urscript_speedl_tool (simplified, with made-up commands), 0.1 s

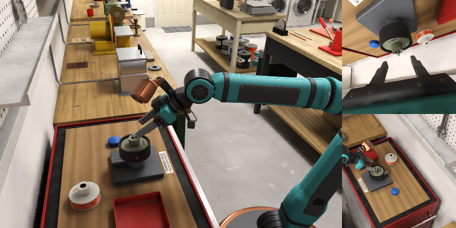R -88 511 783, -77 64 0, -1 0 -100, 62. Camera 687, 0 51 86, 100 -1 0

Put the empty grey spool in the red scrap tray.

speedl(in_tool([0.052, 0.006, 0.109, 0.00, 0.00, 0.00]), a=5)
rq_move(112)
